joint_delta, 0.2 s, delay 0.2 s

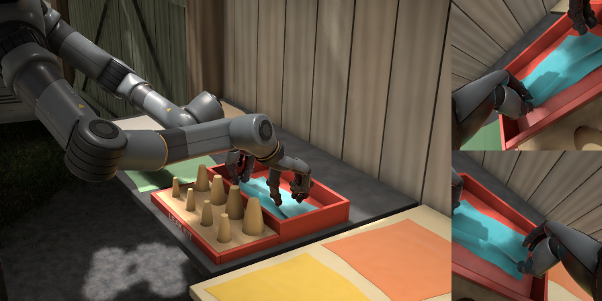R joints 25 66 -40 100 48 -46 31, 622 -323 63, 2 1 -100, 98 18 2, 33, tips 17 22 123, 26 72 125, 6 72 124, -13 40 67. L joints 53 0 -68 69 17 -87 89, 560 -143 33, -9 0 -100, -97 -23 9, 0, tips 18 -41 122, 24 -56 125, 6 -53 125, -14 -43 56. Torso joints 666. Base. Camera 113 -1460 722, 27 87 -40, 95 -30 0

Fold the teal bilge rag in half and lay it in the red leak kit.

R481481494479464517519501t500499500i500500500m500500500r500500500 Lt501486494i499509496m500509496r500500500 B500500500
